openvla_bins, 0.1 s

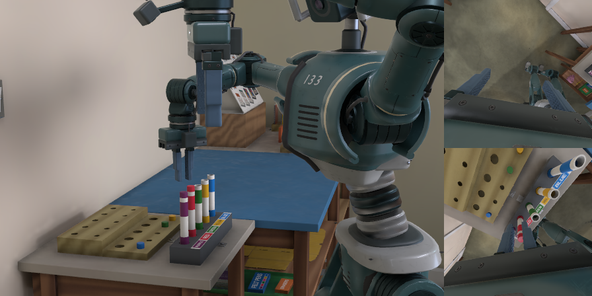R -95 68 1663, 1 98 19, 87 -10 49, 17. L -19 -51 922, 1 98 19, -12 -19 97, 110. Base. Camera 563, -1 -98 -19

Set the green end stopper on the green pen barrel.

120 135 143 128 128 128 76 128 128 128 128 128 128 255 128 128 128
